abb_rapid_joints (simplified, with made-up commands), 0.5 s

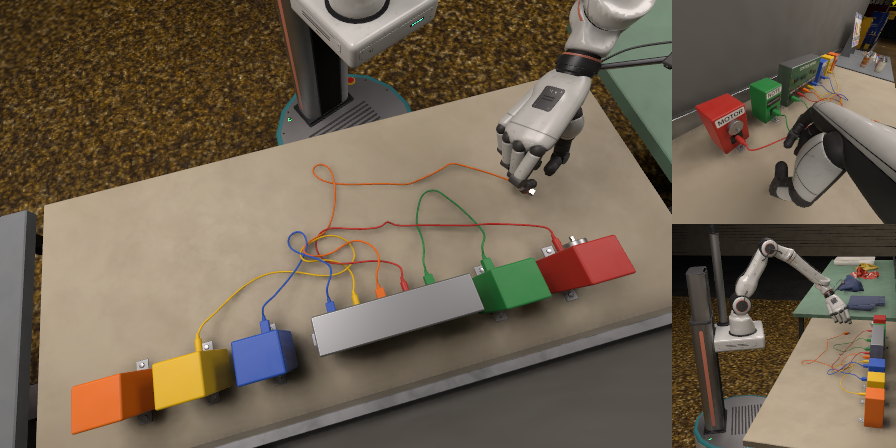R joints -10 25 107 -77 58 138, 705 -46 909, 46 -2 -89, -3 -100 1, 15, tips 24 41 154, 24 93 157, 9 61 105, -14 57 94, -30 56 84. Torso joints 479. Base. Camera 715 -522 1510, -29 16 -94, 60 80 -4
MoveAbsJ [-10.2,24.9,106.6,-76.8,58.2,138.1], v10, fine, tool0;
g_MoveTo 14.8;
Set_thumb [23.8,40.9,154.5];
Set_index [24.2,92.5,156.8];
Set_middle [8.9,61.5,105.3];
Set_ring [-13.8,57.0,93.7];
Set_little [-30.5,55.5,84.4];
Set_torso [479.0];
Set_base [0.0,0.0,0.0];

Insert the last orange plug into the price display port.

MoveAbsJ [-10.8,16.5,126.1,-91.6,44.1,155.9], v200, fine, tool0;
g_MoveTo 15.1;
Set_thumb [23.8,40.3,154.5];
Set_index [24.0,92.5,156.8];
Set_middle [8.8,61.9,105.2];
Set_ring [-13.8,56.9,93.7];
Set_little [-30.1,55.3,83.7];
Set_base [0.1,0.0,0.0];
